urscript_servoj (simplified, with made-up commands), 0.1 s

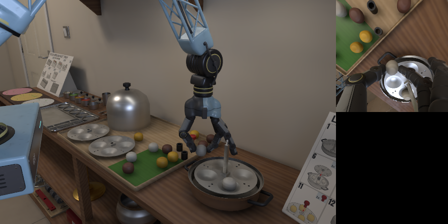R joints -7 36 2 115 -3 30 35, 643 89 929, -1 0 -100, 92 -39 0, 29, tips 0 -27 176, 30 100 173, 0 26 178, -30 101 173. Torso joints 567. Camera 260 -597 1328, 34 88 -34, 93 -37 -1
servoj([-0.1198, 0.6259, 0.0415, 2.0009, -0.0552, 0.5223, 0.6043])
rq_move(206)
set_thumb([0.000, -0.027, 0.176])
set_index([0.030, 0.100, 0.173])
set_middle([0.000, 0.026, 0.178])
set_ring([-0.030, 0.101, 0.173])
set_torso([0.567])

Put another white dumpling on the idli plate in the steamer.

servoj([-0.0695, 0.6561, 0.0282, 1.9306, -0.0506, 0.5554, 0.6076])
rq_move(231)
set_thumb([0.000, -0.022, 0.175])
set_middle([0.000, 0.018, 0.176])
